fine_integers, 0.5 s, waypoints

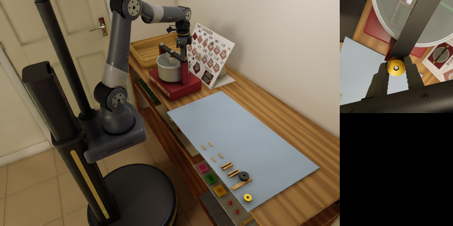R 515 155 254, 0 0 -100, 69 72 0, 28. Base. Camera -44 -858 841, 31 70 -65, 89 -46 -7
51546,15491,25423,-11753,-29112,-4,2849,0,0,0

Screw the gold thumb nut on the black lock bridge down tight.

51475,15506,25513,-24697,-19377,9,50,-3,-1,-5
